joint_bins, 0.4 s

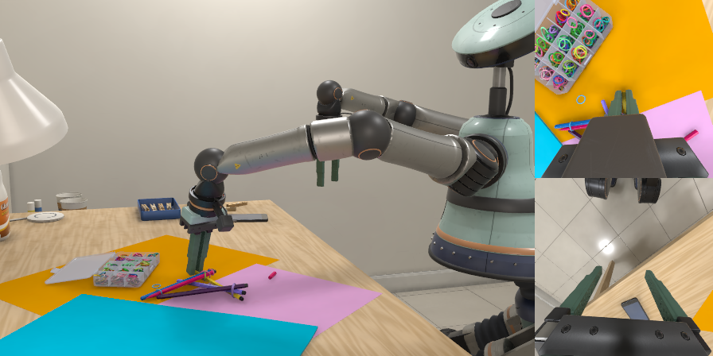R joints 102 2 -80 69 -82 104 -111, 453 29 124, 0 0 -100, 0 100 0, 80. L joints -49 119 21 58 138 -62 -47, 498 563 22, 30 -14 -95, -38 -92 1, 7. Torso joints 131. Camera -229 1531 417, 49 -85 -17, -87 -50 0

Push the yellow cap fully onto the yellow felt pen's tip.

128 128 128 128 128 128 128 255 131 126 127 131 126 128 129 0 128
